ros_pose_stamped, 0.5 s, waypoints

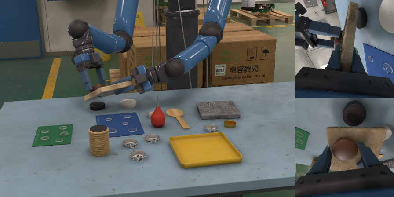R 558 -324 901, 36 30 -88, -81 58 -13, 69. L 562 -248 894, 13 -95 -28, 36 31 -88, 23. Base. Camera 2040 -29 1372, -94 -7 -33, -6 100 -3
right_pose: {position: {x: 0.5575, y: -0.3236, z: 0.9009}, orientation: {x: -0.457, y: 0.856, z: 0.051, w: 0.236}}
right_gripper: {position: 0.0687}
left_pose: {position: {x: 0.5616, y: -0.2477, z: 0.8944}, orientation: {x: 0.109, y: 0.792, z: -0.579, w: 0.162}}
left_gripper: {position: 0.0231}
base: {forward: 0.0000, left: 0.0000, turn_left: 0.000}

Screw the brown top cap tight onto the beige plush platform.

right_pose: {position: {x: 0.5572, y: -0.3232, z: 0.9008}, orientation: {x: -0.836, y: 0.492, z: -0.083, w: 0.228}}
left_pose: {position: {x: 0.5614, y: -0.2475, z: 0.8952}, orientation: {x: 0.108, y: 0.790, z: -0.581, w: 0.163}}
left_gripper: {position: 0.0000}
base: {forward: 0.0001, left: 0.0000, turn_left: 0.000}
